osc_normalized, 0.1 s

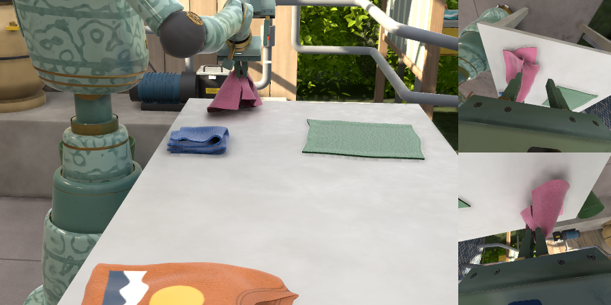R 398 -21 932, 15 61 -77, -98 22 -2, 6. L 463 183 982, -7 -33 -94, 98 -22 0, 49. Base. Camera 189 -1631 1269, 10 94 -33, 99 -11 0

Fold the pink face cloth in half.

[0.004, -0.005, 0.071, -0.034, 0.007, -0.002, 0.89, 0.000, 0.000, 0.000, 0.000, 0.000, 0.000, 0.11, 0.000, 0.000, 0.000]
